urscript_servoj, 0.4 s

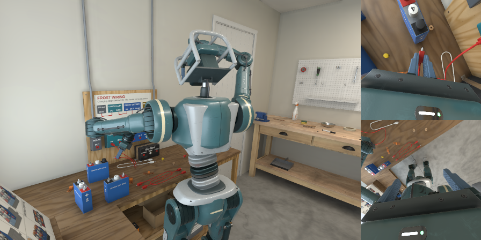R joints 159 21 -114 80 -30 107 -126, 337 -103 638, 0 0 -100, 0 -100 0, 110. L joints 73 48 -93 96 52 -89 120, 503 322 143, 19 43 -88, 91 -41 0, 13. Torso joints 493. Base. Camera -692 454 654, 88 -42 -22, -42 -91 3
servoj([2.7680, 0.3743, -1.9966, 1.4045, -0.5183, 1.8757, -2.1919]) # right
rq_move(0) # right
servoj([1.2743, 0.8335, -1.6163, 1.6811, 0.9055, -1.5611, 2.0881]) # left
rq_move(225) # left
set_torso([0.493])
set_base([0.000, 0.000, 0.0000])

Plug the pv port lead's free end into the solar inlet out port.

servoj([2.7689, 0.3735, -1.9960, 1.4042, -0.5178, 1.8759, -2.1912]) # right
servoj([1.3576, 0.7423, -1.5983, 1.5315, 0.9302, -1.4429, 1.7100]) # left
rq_move(255) # left
set_base([0.000, 0.000, -0.0002])
